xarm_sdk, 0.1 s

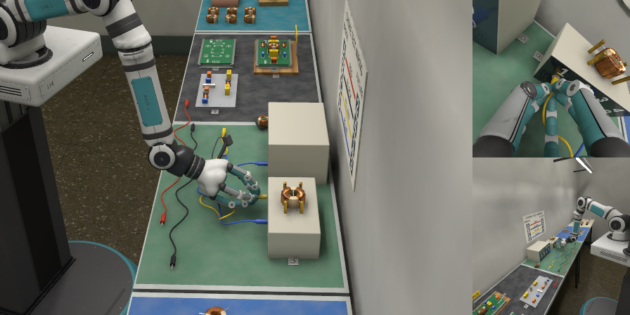R 710 -29 48, 82 27 -50, 15 -95 -27, 10, tips 0 -11 147, 13 -4 147, 8 11 147, -8 11 148, -13 -4 148. Base. Camera 1148 -1271 1037, -30 78 -55, 94 35 -1
arm.set_servo_cartesian([709.7, -28.8, 47.5, -151.7, -55.4, -15.0])
arm.set_gripper_position(54)
arm.move_thumb(0.0, -11.3, 147.4)
arm.move_index(13.0, -3.8, 147.3)
arm.move_middle(8.3, 11.2, 147.0)
arm.move_ring(-7.6, 11.4, 147.6)
arm.move_little(-13.3, -4.1, 147.9)
base.move(0.0, 0.0, 0.0)

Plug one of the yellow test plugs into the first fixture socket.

arm.set_servo_cartesian([710.0, -28.8, 47.7, -151.6, -55.4, -15.1])
arm.set_gripper_position(0)
arm.move_thumb(0.0, -10.3, 146.4)
arm.move_index(7.0, -1.9, 146.3)
arm.move_middle(4.3, 6.2, 147.0)
arm.move_ring(-3.6, 5.4, 146.6)
arm.move_little(-6.3, -2.1, 146.9)
